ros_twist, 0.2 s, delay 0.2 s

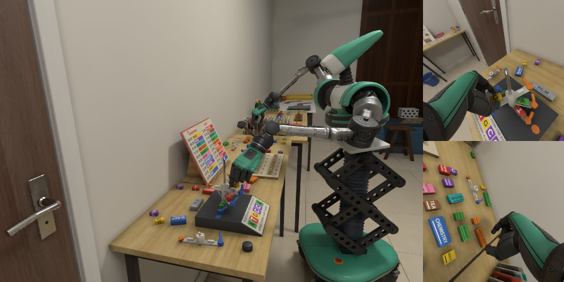R 463 -492 136, 11 -32 -94, 95 30 1, 16, tips 15 25 124, 16 69 125, 6 43 74, -10 40 66, -21 39 59. L 640 568 139, 30 -18 -94, -54 -84 -1, 5, tips 14 -33 124, 15 -61 126, 7 -45 63, -10 -42 56, -22 -41 51. Base. Camera 647 1451 519, 7 -97 -25, -100 -7 -4

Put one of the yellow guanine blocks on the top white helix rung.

right_twist: {linear: {x: 0.000, y: 0.000, z: 0.000}, angular: {x: 0.00, y: 0.00, z: 0.00}}
right_gripper: {position: 0.017}
right_thumb: {thumb_x: 0.000, thumb_y: 0.000, thumb_z: 0.000}
right_index: {index_x: 0.000, index_y: 0.000, index_z: 0.000}
right_middle: {middle_x: 0.000, middle_y: 0.000, middle_z: 0.000}
right_ring: {ring_x: 0.000, ring_y: 0.000, ring_z: 0.000}
right_little: {little_x: 0.000, little_y: 0.000, little_z: 0.000}
left_twist: {linear: {x: 0.009, y: -0.008, z: -0.021}, angular: {x: 0.02, y: -0.03, z: 0.13}}
left_gripper: {position: 0.000}
left_thumb: {thumb_x: 0.000, thumb_y: 0.000, thumb_z: 0.000}
left_index: {index_x: 0.000, index_y: 0.000, index_z: 0.000}
left_middle: {middle_x: 0.000, middle_y: 0.000, middle_z: 0.000}
left_ring: {ring_x: 0.000, ring_y: 0.000, ring_z: 0.000}
left_little: {little_x: 0.000, little_y: 0.000, little_z: 0.000}
cmd_vel: {linear: {x: 0.000, y: 0.000}, angular: {z: 0.00}}
